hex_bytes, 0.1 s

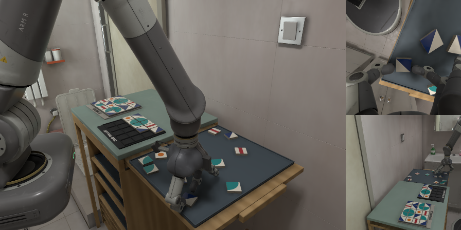R 24 492 543, 1 100 3, 53 -3 85, 41, tips 0 -34 158, 30 125 157, 0 31 160, -30 122 160. Base. Camera 1341, -1 41 91, 100 3 0

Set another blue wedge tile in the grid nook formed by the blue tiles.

8007FF819800800800BA4800800800800800800800800800800800800800800800
